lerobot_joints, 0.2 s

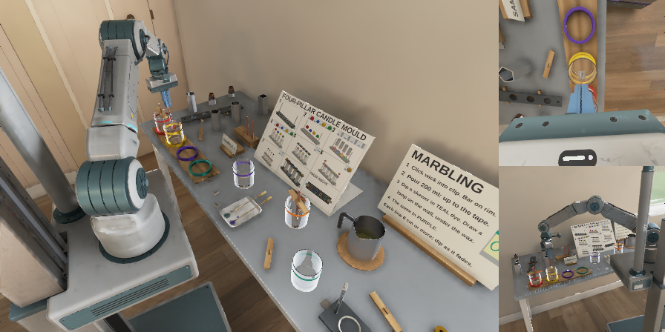R joints -70 56 1 62 -2 62 -29, 288 622 205, 1 0 -100, -99 -17 -1, 1. Torso joints 603. Base. Camera 136 -510 784, 32 69 -65, 90 -44 -2
{"j1.pos": -69.5, "j2.pos": 55.6, "j3.pos": 1.1, "j4.pos": 62.0, "j5.pos": -1.7, "j6.pos": 62.5, "j7.pos": -28.8, "grip.pos": 0, "t1.pos": 603.0, "forward.pos": 0.0, "left.pos": 0.0, "turn_left.pos": 0.0}

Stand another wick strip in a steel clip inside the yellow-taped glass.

{"j1.pos": -69.5, "j2.pos": 58.1, "j3.pos": 1.2, "j4.pos": 63.1, "j5.pos": -1.9, "j6.pos": 59.0, "j7.pos": -28.6, "grip.pos": 0, "t1.pos": 602.9, "forward.pos": -0.1, "left.pos": 0.0, "turn_left.pos": 0.0}
